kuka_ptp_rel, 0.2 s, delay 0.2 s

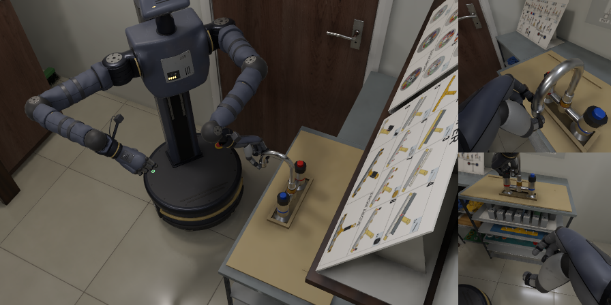R joints 95 80 -90 112 118 -55 7, 459 -252 141, -23 44 -87, 88 47 0, 20, tips 15 22 124, 15 72 125, 6 43 74, -10 41 66, -21 39 59. L joints 102 0 -103 59 66 -114 170, 665 97 167, 54 18 -82, 32 -95 0, 9, tips 15 -30 124, 16 -63 125, 6 -44 63, -10 -41 57, -22 -41 52. Torso joints 621. Base. Camera 1636 -370 1556, -59 21 -77, 41 91 -7

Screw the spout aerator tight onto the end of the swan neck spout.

R: PTP_REL {A1 0.02, A2 0.09, A3 0.01, A4 0.12, A5 -0.02, A6 0.01, A7 0.03}
R: GRIP(20.1)
L: PTP_REL {A1 1.05, A2 3.29, A3 0.41, A4 7.24, A5 -1.02, A6 1.87, A7 -0.57}
L: GRIP(10.9)
L: SET_thumb({thumb_x -1.1, thumb_y 6.2, thumb_z 1.1})
L: SET_index({index_x 0.0, index_y -5.7, index_z 1.0})
L: SET_middle({middle_x 0.0, middle_y 1.2, middle_z 1.2})
